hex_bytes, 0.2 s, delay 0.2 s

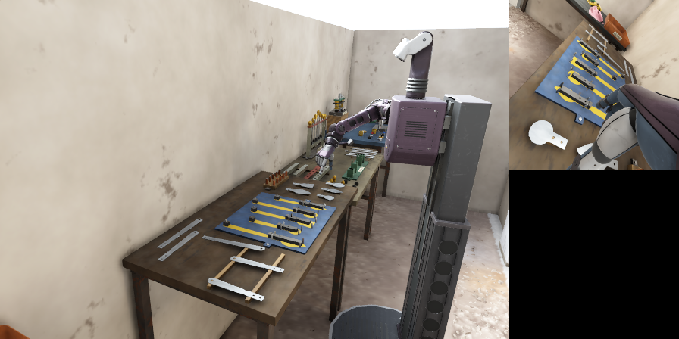R 333 504 1489, -3 100 -2, -65 -4 -76, 60, tips 13 -11 103, 13 88 104, 5 37 63, -9 34 56, -18 33 50. Base. Camera 1462, 0 32 95, 100 -1 0

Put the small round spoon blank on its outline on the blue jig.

80D80280380080080041D800800800800800800800800800800800800800800800800800800
